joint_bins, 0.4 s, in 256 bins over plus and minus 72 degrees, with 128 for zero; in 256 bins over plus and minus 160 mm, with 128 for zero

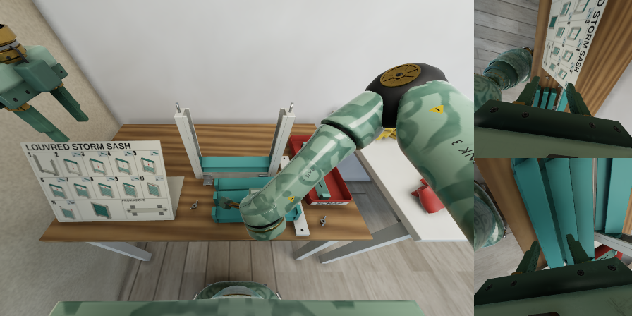R joints 107 6 -129 129 -154 89 19, 362 -62 833, 42 -7 -90, 91 1 42, 53. L joints 139 67 -107 112 -113 127 -89, 415 334 1120, 1 -1 -100, 100 0 1, 53. Torso joints 289. Base. Head 0 50. Camera 162 0 1320, 64 0 -77, 0 -100 0

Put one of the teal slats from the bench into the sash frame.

124 126 125 125 123 128 130 123 129 128 128 128 128 129 127 123 128 128 128 128 128 128
